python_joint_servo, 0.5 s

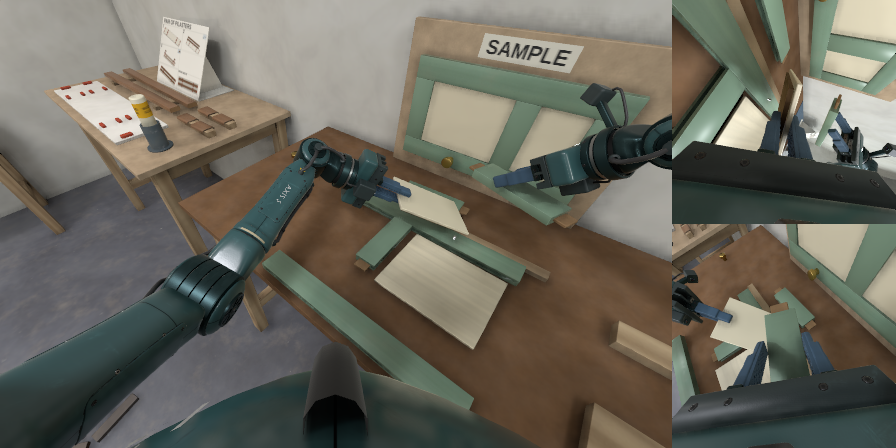R joints 47 74 -38 112 -100 58 7, 522 -321 201, 63 32 -70, 43 -90 -2, 49. L joints 53 -8 -28 50 -104 72 23, 571 -143 119, -1 -91 -42, 0 -42 91, 12. Torso joints 359. Base. Head 0 45. Camera 111 0 489, 71 0 -70, 0 -100 0
right.servo_j([0.826, 1.300, -0.666, 1.950, -1.748, 1.015, 0.128])
right.gripper.move(0.049)
left.servo_j([0.931, -0.144, -0.482, 0.881, -1.812, 1.258, 0.400])
left.gripper.move(0.012)
torso.move(0.359)
base.move(0.000, 0.000, 0.000)
head.move(-0.002, 0.781)

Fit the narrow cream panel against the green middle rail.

right.servo_j([0.824, 1.304, -0.665, 1.953, -1.746, 1.011, 0.128])
right.gripper.move(0.039)
left.servo_j([0.929, -0.144, -0.481, 0.884, -1.810, 1.258, 0.400])
left.gripper.move(0.000)
base.move(0.001, 0.000, 0.222)
